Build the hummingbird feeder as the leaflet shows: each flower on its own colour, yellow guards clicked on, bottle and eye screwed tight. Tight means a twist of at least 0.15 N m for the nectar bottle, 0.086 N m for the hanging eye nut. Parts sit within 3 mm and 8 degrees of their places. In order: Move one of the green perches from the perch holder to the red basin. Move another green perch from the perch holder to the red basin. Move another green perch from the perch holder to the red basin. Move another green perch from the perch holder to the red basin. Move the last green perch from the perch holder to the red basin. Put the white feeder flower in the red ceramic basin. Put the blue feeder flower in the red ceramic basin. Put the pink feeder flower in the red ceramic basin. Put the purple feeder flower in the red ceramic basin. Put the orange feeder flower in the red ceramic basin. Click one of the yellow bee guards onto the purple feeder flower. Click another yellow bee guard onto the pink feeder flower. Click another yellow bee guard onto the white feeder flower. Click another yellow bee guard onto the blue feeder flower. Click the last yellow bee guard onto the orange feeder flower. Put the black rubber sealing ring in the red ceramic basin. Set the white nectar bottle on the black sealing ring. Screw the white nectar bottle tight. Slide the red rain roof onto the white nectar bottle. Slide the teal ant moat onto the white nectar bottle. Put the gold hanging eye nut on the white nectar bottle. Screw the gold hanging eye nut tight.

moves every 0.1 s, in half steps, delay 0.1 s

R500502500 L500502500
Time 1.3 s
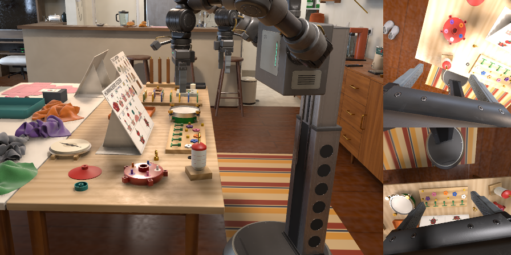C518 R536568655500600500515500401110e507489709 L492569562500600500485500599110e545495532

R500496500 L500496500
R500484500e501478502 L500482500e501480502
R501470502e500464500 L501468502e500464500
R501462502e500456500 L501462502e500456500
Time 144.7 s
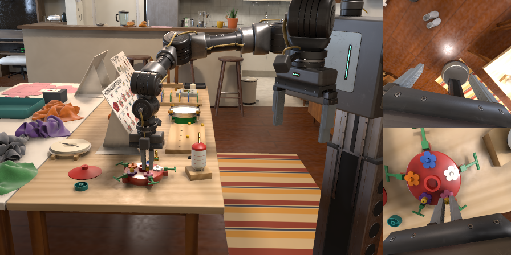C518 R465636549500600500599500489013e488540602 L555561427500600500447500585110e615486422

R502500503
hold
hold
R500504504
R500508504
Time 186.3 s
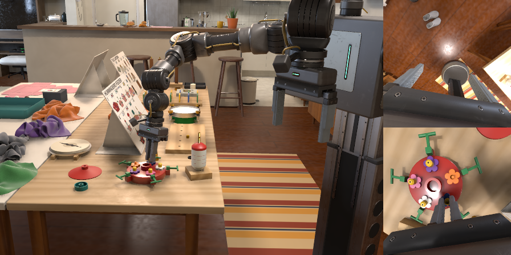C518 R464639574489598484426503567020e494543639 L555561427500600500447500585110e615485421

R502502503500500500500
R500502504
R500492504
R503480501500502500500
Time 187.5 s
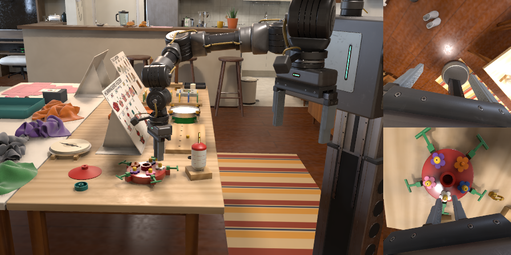C518 R474633564500600500459500591025e489541622 L555561427500600500447500585110e615486422

R502504503500500500500
hold
hold
hold
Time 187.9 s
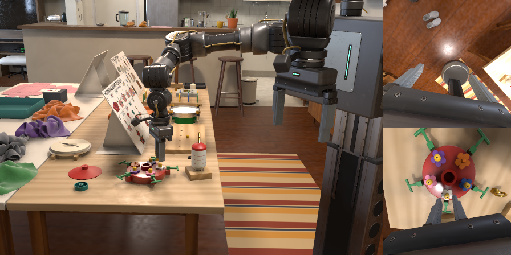C518 R475634564500600500460500592025e489542622 L555561428500600500447500585110e615486422

hold
R499514503
R499526503
R499534503
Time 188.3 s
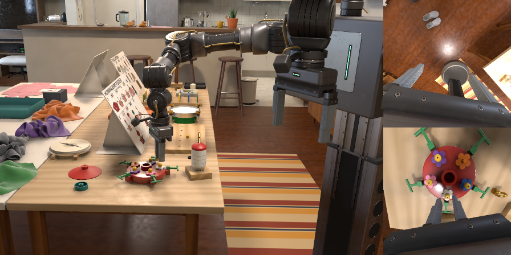C518 R475635564500600500460500592025e490543621 L555561427500600500447500585110e615486422

R499530503
R499520503
hold
R502502503
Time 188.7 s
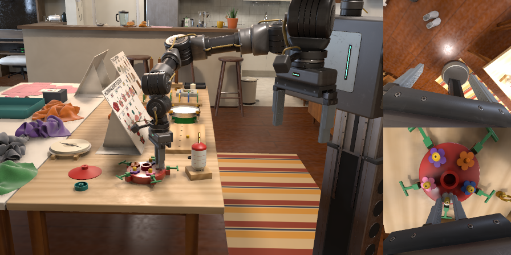C518 R474640564500600500460500592025e490545620 L555561427500600500447500585110e615486422

R502502503500500500475
hold
hold
hold
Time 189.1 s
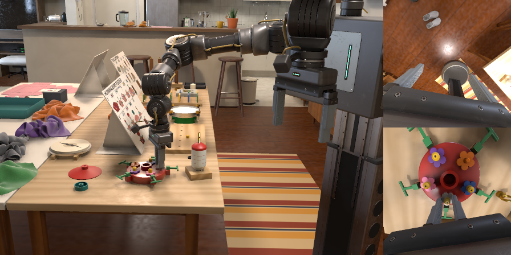C518 R474640564500600500460500592014e490545620 L555561427500600500447500585110e615486422

hold
hold
R501504502
R501508502
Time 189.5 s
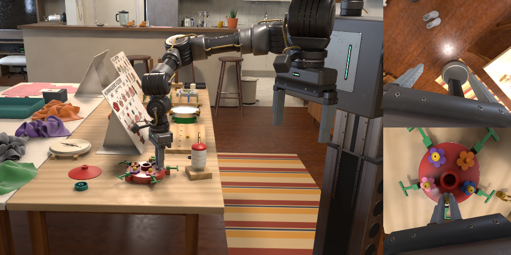C518 R474640564500600500460500592013e490545620 L555561427500600500447500585110e615486422

hold
R501510502
R501512502
R501510502
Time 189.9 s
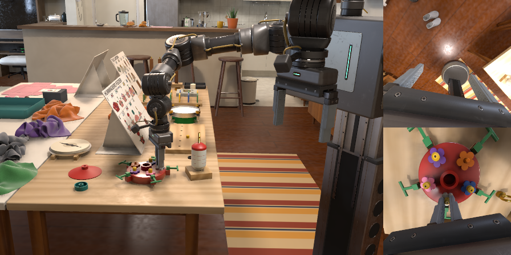C518 R474640564500600500460500592013e490545620 L555561427500600500447500585110e615486422

R501508502
R501504502
R501500502
R501496502
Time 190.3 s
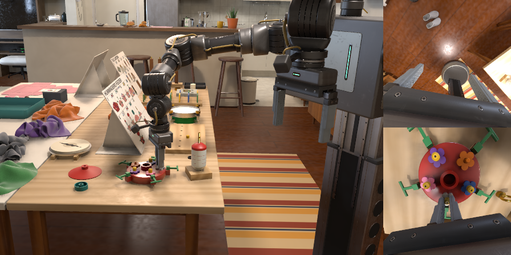C518 R474640564500600500460500592013e490545620 L555561427500600500447500585110e615486422

R501494502
R502492503
R502494503
hold
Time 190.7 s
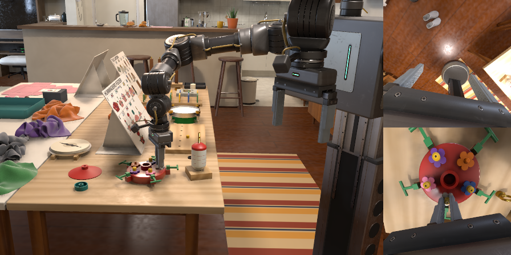C518 R474639564500600500460500592013e490545621 L555561427500600500447500585110e615486422

hold
R499496503
R501492502
hold
R502496503
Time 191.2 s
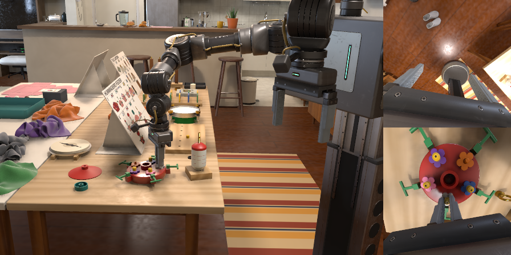C518 R474638564500600500460500592013e490544621 L555561427500600500447500585110e615486422

hold
hold
hold
R502504503
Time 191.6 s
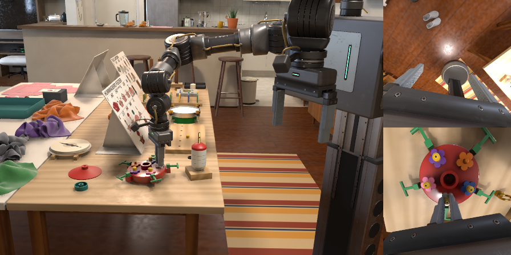C518 R474638564500600500460500592013e490544621 L555561427500600500447500585110e615486422

R502508503
R501510502
R499508503500500500515
R499506503500500500512
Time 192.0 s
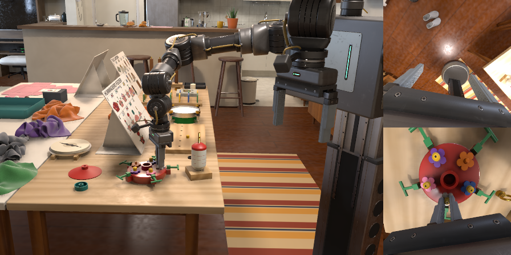C518 R475639564500600500460500592013e490545621 L555561427500600500447500585110e615486422

hold
hold
R502500503
R502492503
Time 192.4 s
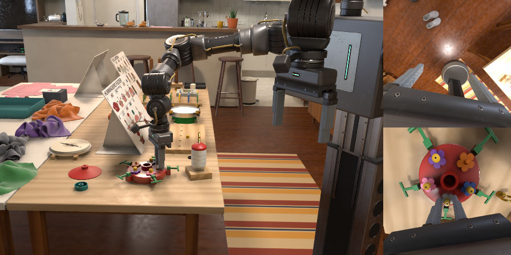C518 R474639564500600500460500592025e490545620 L555561427500600500447500585110e615486422

R499482503500504500500
R496474497500524500500
R492472491500546500500
R489484481500566500500e492482449
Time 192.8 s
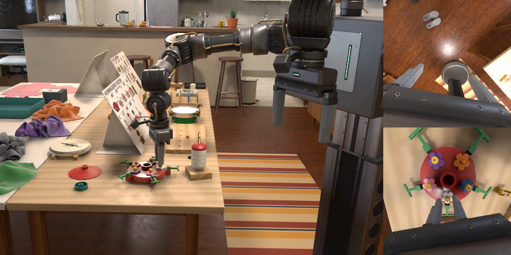C518 R474634563500600500475500597025e489543620 L555561427500600500447500585110e615486422

R484496472500578500500e493486438
R479502466500582500500e495498430
R479502466500582500500e498506435
R482506469500580500500e499502432
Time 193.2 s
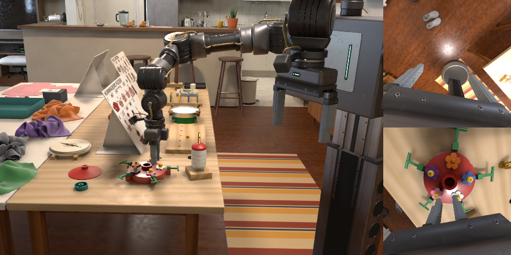C518 R470634557500600500523500597025e489542615 L555561427500600500447500585110e615486422

R484510472500576500500e501502436
R487516482498556501500e501506444
R497524495500530500500
R501526502500512500500
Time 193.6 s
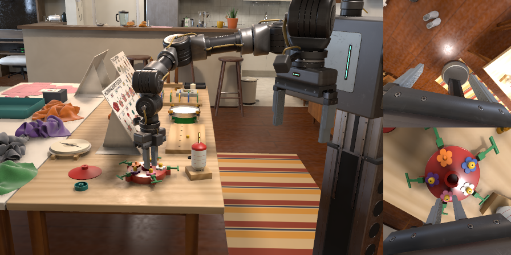C518 R467636552500600500565500576025e489544607 L555561427500600500447500585110e615485422

R502524503500502500475
R500516504498500501500
hold
hold
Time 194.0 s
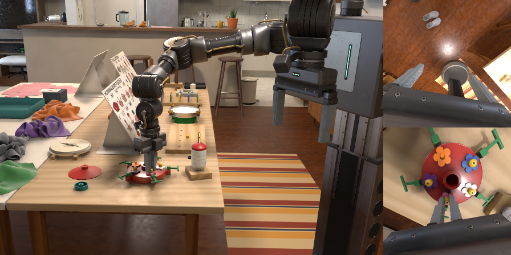C518 R467639552500600499566500575013e489546607 L555561427500600500447500585110e615485422

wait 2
R499508503
R499510503
R499512503
R499514503
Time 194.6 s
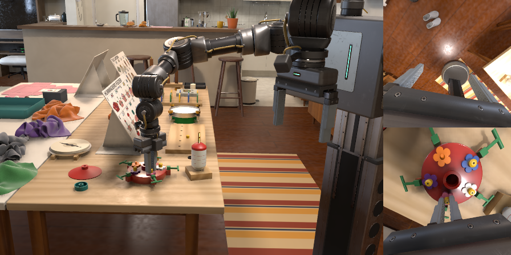C518 R467639552500600500566500575013e489546606 L555561427500600500447500585110e615485422

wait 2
R500510504
R500506504
R500502504
R499496503
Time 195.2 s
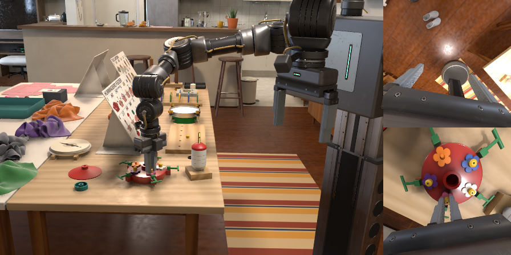C518 R467639552500600500566500575013e489546607 L555561427500600500447500585110e615486422

R499494503
R499492503
R502492503
hold
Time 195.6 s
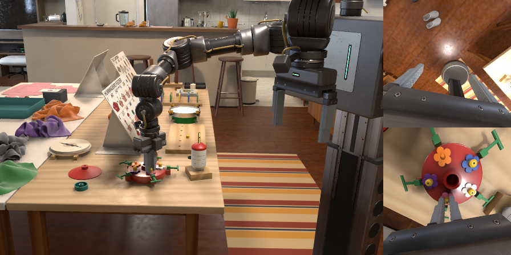C518 R467639552500600500566500575013e489546607 L555561427500600500447500585110e615485422

hold
hold
R503502501
R503506501
R503508501
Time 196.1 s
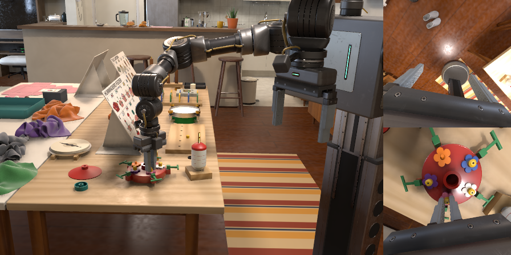C518 R467639552500600500566500575013e489546607 L555561427500600500447500585110e615485422

R501506502500500500514
R502504503500500500512
hold
R500504504
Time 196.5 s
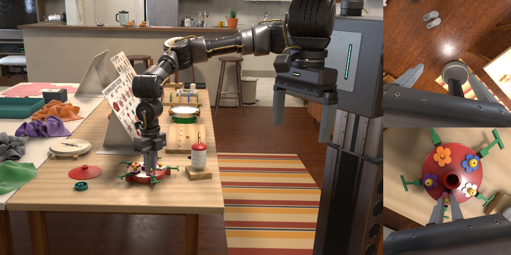C518 R467639552500600500566500575027e489546606 L555561427500600500447500585110e615485422

R500500504
R500490504
R500480504500504500500
R496474505500524500500
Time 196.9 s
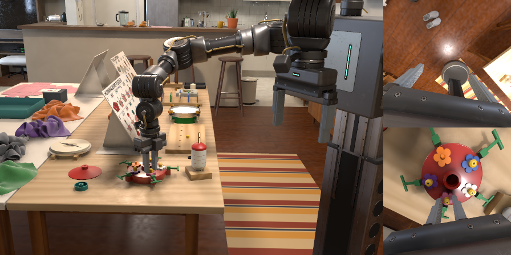C518 R467638552500600500566500575025e489545607 L555561427500600500447500585110e615485422

R487474505500548500500
R474484510500570500500e498482467
R466496512500580500500e498484460
R461502513500584500500e499486457
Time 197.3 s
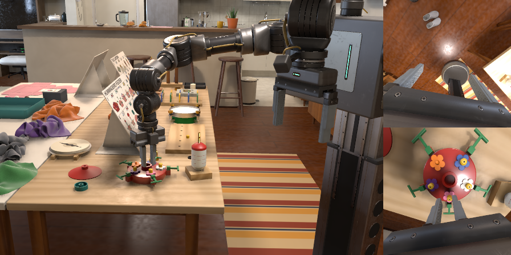C518 R464634553500600500589500546025e488542607 L555561427500600500447500585110e615486422

R459502514500584500500e502498458
R459504514500586500500e503508457
R466508512500580500500
R480520509500556500500
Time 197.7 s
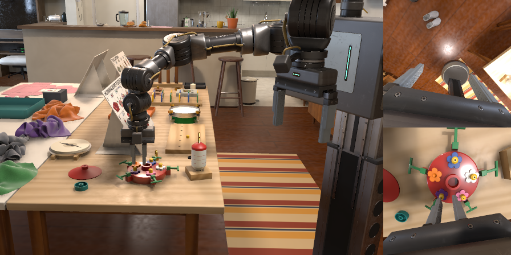C518 R455634555500600500599500488025e489543604 L555561427500600500447500585110e615486422

R490526506498532501500
R497528504498514501500
R502524503500504500475
R502514503
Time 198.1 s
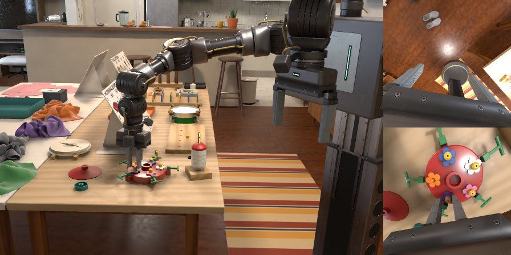C518 R453639556500600500594500466025e489547602 L555561427500600500447500585110e615486422

hold
hold
hold
hold
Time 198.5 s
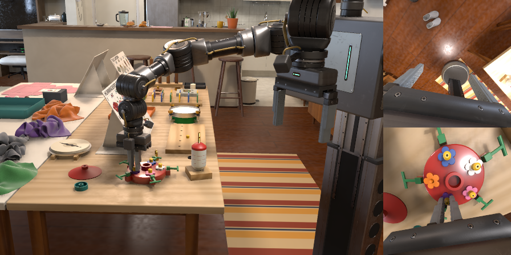C518 R453640556500600500594500467013e489548602 L555561427500600500447500585110e615486422

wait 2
R502506503
R502508503
R502510503
R502512503
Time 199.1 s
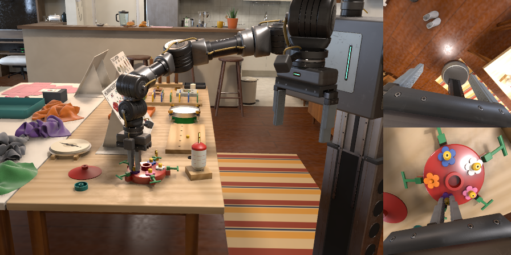C518 R453640556500600500594500467013e489548602 L555561427500600500447500585110e615486422

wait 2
R502508503
R502504503
R502500503
R502494503
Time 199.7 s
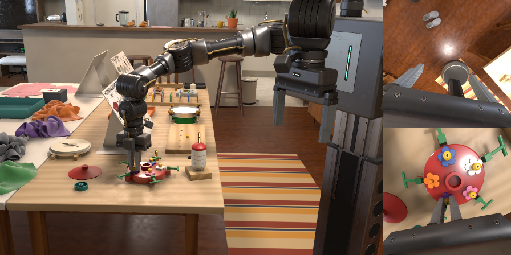C518 R453640556500600500594500467013e489548602 L555561427500600500447500585110e615486422

R502490503
R501488502
hold
hold
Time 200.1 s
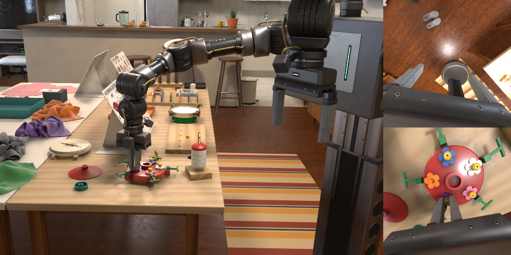C518 R453638556500600500594500467013e489547602 L555561427500600500447500585110e615486422

hold
R501502502
R502506503
R504508503
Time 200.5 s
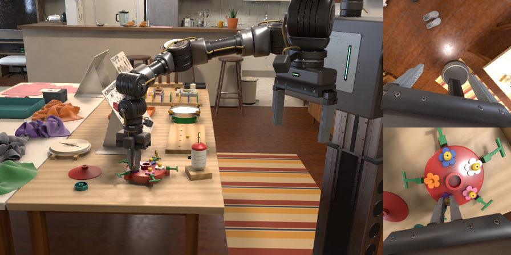C518 R453639555500600500594500467013e489547602 L555561427500600500447500585110e615486422

R505508504500500500515
R505506504500500500512
hold
hold
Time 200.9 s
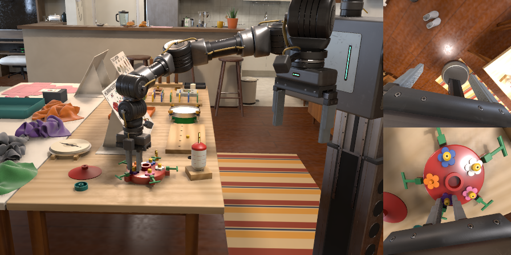C518 R453640555500600500594500467025e489548602 L555561427500600500447500585110e615486422

R502500503
R502486503
R502470508
R514466533500506500500e494464517
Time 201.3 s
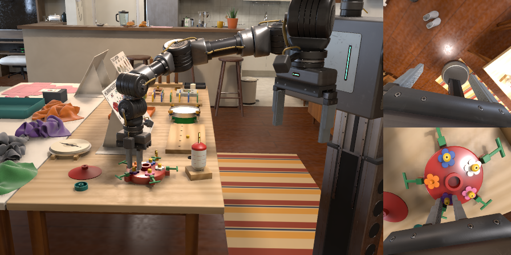C518 R453637556500600500594500467025e489546603 L555561427500600500447500585110e615486422

R527474565500512500500e496466555
R543486597500520500500e502478589
R550496614499528498500e509492603
R554502625499534498500e519494611
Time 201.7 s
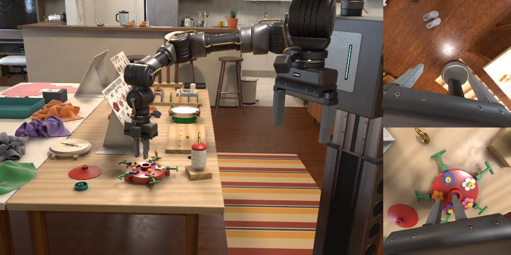C518 R461633572500600500589500455025e490541624 L555561427500600500447500585110e615486422

R554502625499534498500
R554502625500534500500
R556502624500534500500
R556502624499534498500
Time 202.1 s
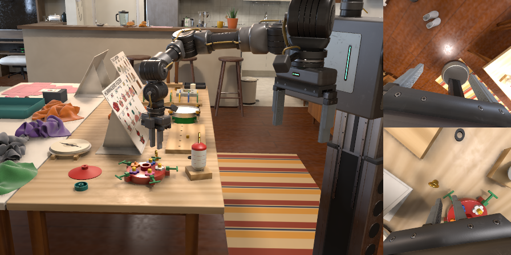C518 R472633597499600500576501435025e498541650 L555561427500600500447500585110e615486422

R554502625499534498500
R553504624499534498500
R554504625500534500500
R554504625500534500500
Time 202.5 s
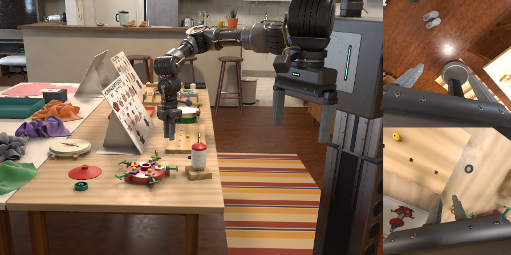C518 R483632622499600500558500418025e513538672 L555561427500600500447500585110e615486422

R555504623499534498500
R553506619499532498500
R550510614499530498500
R541516598500522500500
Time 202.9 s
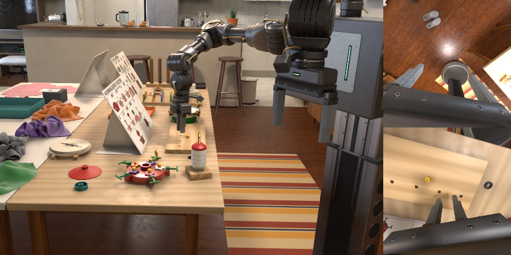C518 R492633644500600500540500408025e526534684 L555561427500600500447500585110e615486422

R534522577500512500500
R521528546500506500500
R509530520
R500524504
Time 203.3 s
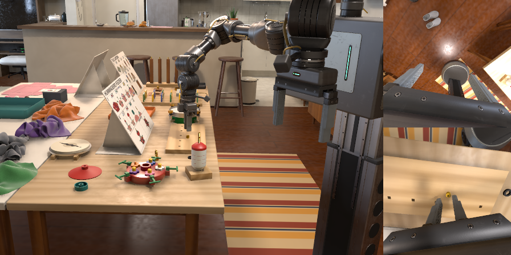C518 R498637657500600500532500405025e536531690 L555561427500600500447500585110e615486422

R499514503
hold
R502506503
hold
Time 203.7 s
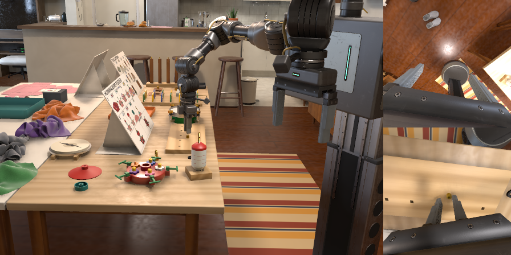C518 R498639657500600500532500405025e535531690 L555561427500600500447500585110e615486422

hold
R498504501
hold
hold
hold
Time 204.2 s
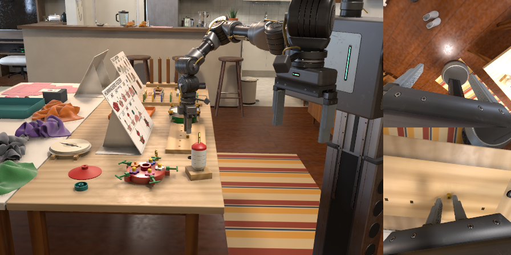C518 R498639657500600500532500405025e535531690 L555561427500600500447500585110e615486422

hold
R499506503
R499508503
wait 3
R503514498
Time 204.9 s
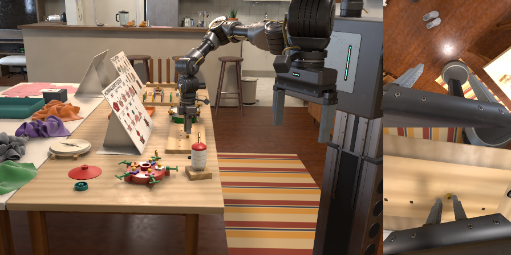C518 R498639657500600500532500405025e535532690 L555561427500600500447500585110e615486422

R506524494
R504530495
R501528502
R500520504
